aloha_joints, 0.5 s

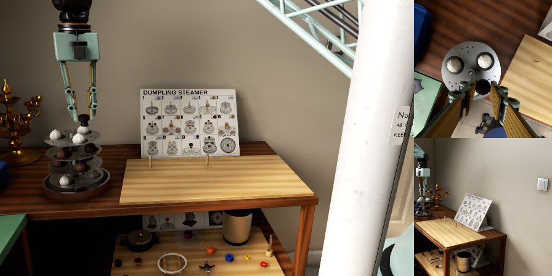R joints -38 52 62 0 66 -157, 804 608 267, -1 -1 -100, 27 -96 1, 32. Torso joints 155. Camera -272 401 546, 93 -16 -32, -16 -99 3
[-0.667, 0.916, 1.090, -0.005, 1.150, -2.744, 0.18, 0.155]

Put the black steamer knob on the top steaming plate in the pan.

[-0.689, 0.964, 0.984, 0.005, 1.193, -2.932, 0.13, 0.155]
